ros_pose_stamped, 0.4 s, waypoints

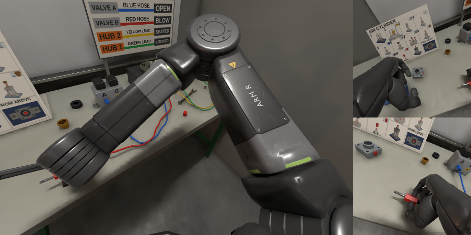R 424 85 39, -2 31 -95, 100 2 -1, 4, tips 18 33 107, 18 59 108, 7 45 63, -10 42 56, -22 41 51. L 407 301 238, 5 -31 -95, -99 -17 0, 17, tips 17 -25 106, 17 -70 108, 7 -43 74, -10 -40 66, -22 -39 60. Base. Head -33 36. Camera 157 -46 432, 56 -44 -70, -54 -84 10
right_pose: {position: {x: 0.4237, y: 0.0847, z: 0.0388}, orientation: {x: -0.692, y: -0.704, z: -0.108, w: 0.117}}
right_gripper: {position: 0.0039}
right_thumb: {thumb_x: 0.0183, thumb_y: 0.0329, thumb_z: 0.1065}
right_index: {index_x: 0.0182, index_y: 0.0589, index_z: 0.1080}
right_middle: {middle_x: 0.0066, middle_y: 0.0447, middle_z: 0.0627}
right_ring: {ring_x: -0.0102, ring_y: 0.0417, ring_z: 0.0565}
right_little: {little_x: -0.0216, little_y: 0.0406, little_z: 0.0512}
left_pose: {position: {x: 0.4068, y: 0.3014, z: 0.2375}, orientation: {x: 0.756, y: -0.635, z: 0.121, w: 0.102}}
left_gripper: {position: 0.0170}
left_thumb: {thumb_x: 0.0169, thumb_y: -0.0246, thumb_z: 0.1061}
left_index: {index_x: 0.0172, index_y: -0.0700, index_z: 0.1075}
left_middle: {middle_x: 0.0066, middle_y: -0.0432, middle_z: 0.0739}
left_ring: {ring_x: -0.0097, ring_y: -0.0404, ring_z: 0.0662}
left_little: {little_x: -0.0215, little_y: -0.0394, little_z: 0.0595}
base: {forward: 0.0000, left: 0.0000, turn_left: 0.000}
head: {pan: -0.577, tilt: 0.627}

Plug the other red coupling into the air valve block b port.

right_pose: {position: {x: 0.5013, y: 0.0477, z: 0.0461}, orientation: {x: -0.795, y: -0.584, z: -0.117, w: 0.111}}
right_gripper: {position: 0.0000}
right_thumb: {thumb_x: 0.0188, thumb_y: 0.0384, thumb_z: 0.1031}
right_index: {index_x: 0.0194, index_y: 0.0514, index_z: 0.1049}
right_middle: {middle_x: 0.0066, middle_y: 0.0448, middle_z: 0.0627}
right_ring: {ring_x: -0.0102, ring_y: 0.0436, ring_z: 0.0556}
right_little: {little_x: -0.0207, little_y: 0.0396, little_z: 0.0521}
left_pose: {position: {x: 0.4078, y: 0.3017, z: 0.2370}, orientation: {x: 0.755, y: -0.636, z: 0.124, w: 0.101}}
left_gripper: {position: 0.0174}
left_thumb: {thumb_x: 0.0164, thumb_y: -0.0248, thumb_z: 0.1058}
left_index: {index_x: 0.0168, index_y: -0.0700, index_z: 0.1069}
left_middle: {middle_x: 0.0066, middle_y: -0.0432, middle_z: 0.0740}
left_ring: {ring_x: -0.0098, ring_y: -0.0406, ring_z: 0.0647}
left_little: {little_x: -0.0214, little_y: -0.0394, little_z: 0.0596}
base: {forward: 0.0001, left: 0.0000, turn_left: 0.000}
head: {pan: -0.574, tilt: 0.627}
